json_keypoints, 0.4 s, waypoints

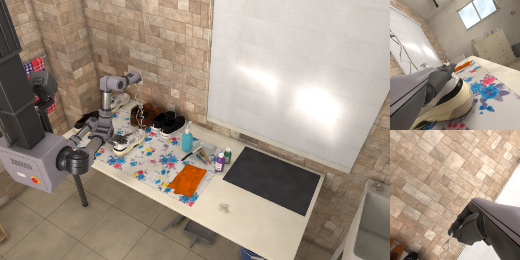R 680 -213 1296, 59 -5 -81, 80 -16 59, 0, tips 10 48 122, 20 43 123, 5 45 63, -12 43 56, -28 40 51. L 552 -59 787, -14 -49 -86, -5 87 -48, 32, tips 55 -104 74, 31 -149 89, 5 -153 102, -20 -145 97, -45 -127 79. Base. Camera -801 -1124 2333, 73 25 -64, 35 -94 2
{"right": {"points": [609.6, -207.7, 1393.0, 671.9, -211.9, 1290.1, 687.8, -215.0, 1301.8], "thumb": [10.4, 47.7, 122.1], "index": [20.0, 42.7, 122.8], "middle": [5.0, 44.8, 63.0], "ring": [-11.8, 42.7, 55.6], "little": [-27.7, 40.0, 50.5]}, "left": {"points": [568.6, -0.7, 890.8, 550.7, -36.1, 774.6, 553.0, -81.8, 799.9], "thumb": [54.9, -103.9, 74.2], "index": [31.0, -148.9, 89.5], "middle": [5.0, -153.4, 102.2], "ring": [-20.1, -144.5, 97.4], "little": [-45.4, -127.0, 78.5]}, "base": [0.0, 0.0, 0.000]}

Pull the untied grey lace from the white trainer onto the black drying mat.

{"right": {"points": [608.2, -207.3, 1392.2, 670.3, -211.5, 1289.2, 686.2, -214.7, 1300.8], "thumb": [16.5, 60.4, 117.0], "index": [19.4, 30.1, 116.5], "ring": [-11.5, 41.9, 56.2], "little": [-27.4, 39.7, 51.0]}, "left": {"points": [564.3, -4.0, 879.1, 543.4, -34.4, 762.3, 546.1, -78.4, 783.5], "thumb": [50.0, -105.4, 74.2], "index": [22.1, -145.9, 90.4], "middle": [5.0, -153.2, 102.6], "ring": [-9.1, -128.7, 112.4], "little": [-42.4, -128.0, 74.6]}, "base": [0.0, 0.1, 0.001]}
